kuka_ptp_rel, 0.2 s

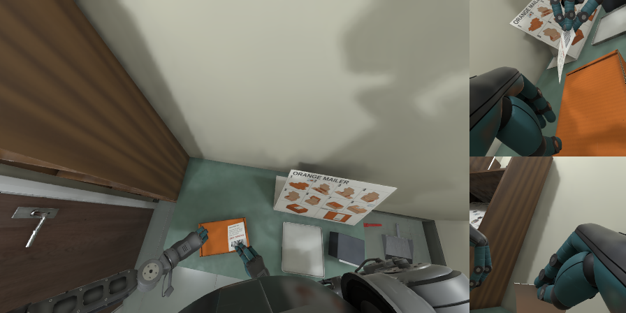R joints -17 35 -91 102 62 82 -53, 101 -5 1012, 75 41 -51, 57 -2 82, 0, tips 15 39 124, 24 48 125, 6 52 125, -10 43 55. L joints 29 76 -108 132 124 20 -104, 165 147 960, 19 -18 -97, -34 91 -24, 20, tips 15 -29 124, 21 -64 125, 4 -65 125, -12 -65 122. Torso joints 574. Base. Head -12 69. Camera 214 -12 1713, 35 -8 -93, -21 -98 0

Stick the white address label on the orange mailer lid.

R: PTP_REL {A1 -0.37, A2 -7.05, A3 1.51, A4 -4.56, A5 1.19, A6 0.44, A7 -2.08}
R: SET_thumb({thumb_x 0.1, thumb_y 2.1, thumb_z -0.2})
R: SET_middle({middle_x -0.9, middle_y -2.0, middle_z -1.2})
L: PTP_REL {A1 -1.15, A2 1.64, A3 2.90, A4 -2.53, A5 -7.90, A6 -3.57, A7 8.96}
L: GRIP(20.5)
